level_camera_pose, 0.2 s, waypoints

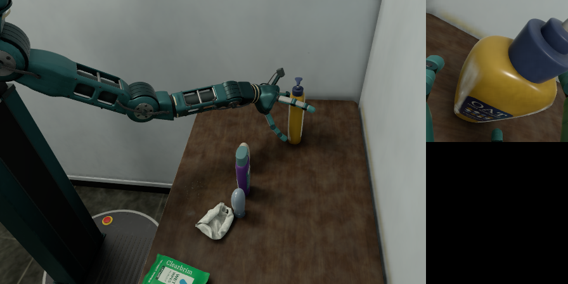R 191 755 886, 83 52 -22, -25 -1 -97, 148, tips 0 -85 152, 73 42 152, -74 43 152. Camera 872, -7 69 72, 99 11 0
R548689472583552478475499403148t500500500i500500500m500500500

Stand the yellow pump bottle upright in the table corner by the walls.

R540687472582553478474500403148t500499500i499500500m501500500
